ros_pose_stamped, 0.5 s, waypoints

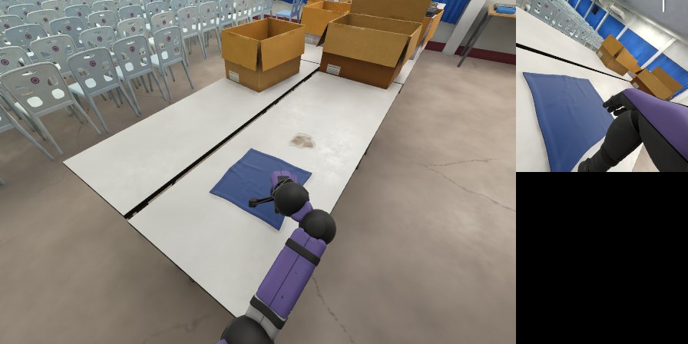R 480 441 894, 10 18 -98, 42 88 20, 93, tips 15 -10 122, 21 104 119, 4 105 123, -12 105 119, -28 101 98. Base. Head 64 47. Camera 235 72 1459, 30 62 -73, 90 -44 0
pose: {position: {x: 0.4801, y: 0.4405, z: 0.8939}, orientation: {x: 0.220, y: 0.970, z: 0.099, w: 0.028}}
gripper: {position: 0.0931}
thumb: {thumb_x: 0.0150, thumb_y: -0.0101, thumb_z: 0.1219}
index: {index_x: 0.0213, index_y: 0.1036, index_z: 0.1190}
middle: {middle_x: 0.0037, middle_y: 0.1053, middle_z: 0.1231}
ring: {ring_x: -0.0122, ring_y: 0.1052, ring_z: 0.1193}
little: {little_x: -0.0284, little_y: 0.1015, little_z: 0.0984}
base: {forward: 0.0000, left: 0.0000, turn_left: 0.000}
head: {pan: 1.119, tilt: 0.812}

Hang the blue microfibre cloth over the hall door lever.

pose: {position: {x: 0.4901, y: 0.4649, z: 0.7993}, orientation: {x: 0.175, y: 0.985, z: 0.000, w: 0.004}}
thumb: {thumb_x: 0.0148, thumb_y: -0.0097, thumb_z: 0.1220}
index: {index_x: 0.0213, index_y: 0.1034, index_z: 0.1191}
ring: {ring_x: -0.0122, ring_y: 0.1059, ring_z: 0.1195}
little: {little_x: -0.0284, little_y: 0.1016, little_z: 0.0987}
base: {forward: 0.0001, left: -0.0003, turn_left: 0.000}
